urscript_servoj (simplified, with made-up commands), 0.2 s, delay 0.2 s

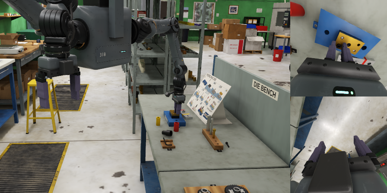R joints 2 127 -6 115 -70 32 118, 353 -497 480, 0 0 -100, 0 -100 0, 94. L joints 40 99 -114 99 -16 -2 143, 90 612 74, 0 0 -100, -83 55 0, 21. Torso joints 628. Base. Camera 1008 -969 730, -58 76 -29, 79 61 3
right: servoj([0.0402, 2.2133, -0.1031, 2.0138, -1.2172, 0.5502, 2.0674])
right: rq_move(0)
left: servoj([0.7054, 1.7349, -1.9961, 1.7290, -0.2851, -0.0282, 2.4924])
left: rq_move(197)
set_torso([0.628])
set_base([0.000, 0.000, 0.0000])

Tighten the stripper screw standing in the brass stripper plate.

left: rq_move(254)
set_base([0.000, 0.000, -0.0001])
